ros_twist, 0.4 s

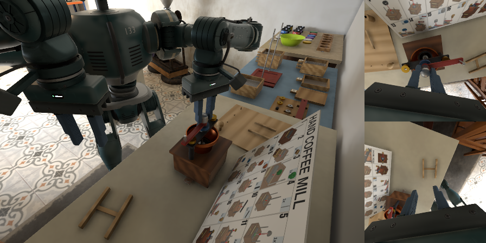R 496 -118 273, 0 -1 -100, -50 -86 1, 40. L 459 159 212, 0 0 -100, 8 -100 0, 24. Base. Camera 804 -62 512, -72 32 -62, 42 91 -2

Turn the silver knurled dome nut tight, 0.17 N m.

right_twist: {linear: {x: 0.000, y: 0.000, z: 0.000}, angular: {x: 0.00, y: 0.00, z: 0.00}}
right_gripper: {position: 0.040}
left_twist: {linear: {x: -0.001, y: -0.001, z: 0.000}, angular: {x: -0.02, y: 0.00, z: -1.71}}
left_gripper: {position: 0.015}
cmd_vel: {linear: {x: 0.000, y: 0.000}, angular: {z: 0.000}}
